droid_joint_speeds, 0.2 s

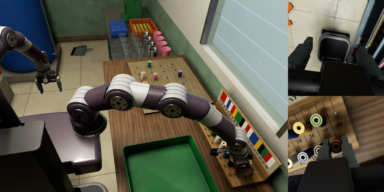R joints 112 58 20 48 8 30 -17, -156 -777 92, -8 -40 -91, -98 20 0, 25. L joints -17 55 10 80 0 36 17, 514 51 55, 0 0 -100, 0 -100 0, 94. Torso joints 774. Base. Camera -461 -263 862, 71 -18 -68, -21 -98 5

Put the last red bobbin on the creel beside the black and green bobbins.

[0.00, 0.06, 0.00, -0.03, 0.01, -0.03, -0.01, 0.77, 0.00, 0.00, 0.00, 0.00, 0.00, 0.00, 0.00, 0.00, 0.000, 0.000, 0.000, 0.00]
